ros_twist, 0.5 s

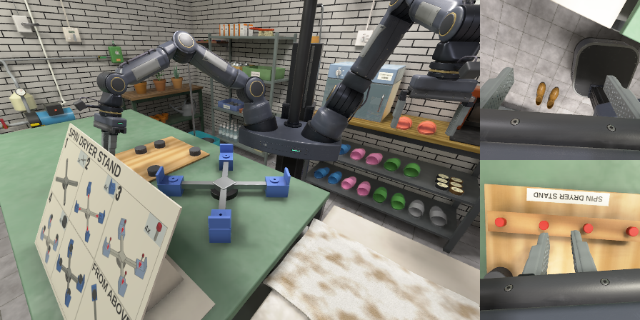R 606 -506 915, 32 -5 -95, -16 -99 0, 25. L 361 383 1068, 0 0 -100, 0 -100 0, 110. Base. Camera 1032 156 1250, -81 -34 -48, -39 92 2

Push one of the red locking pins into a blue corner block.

right_twist: {linear: {x: 0.002, y: -0.068, z: -0.017}, angular: {x: 0.00, y: -0.03, z: -0.07}}
right_gripper: {position: 0.025}
left_twist: {linear: {x: 0.000, y: -0.001, z: 0.000}, angular: {x: 0.00, y: 0.00, z: 0.00}}
left_gripper: {position: 0.110}
cmd_vel: {linear: {x: 0.000, y: 0.000}, angular: {z: 0.000}}
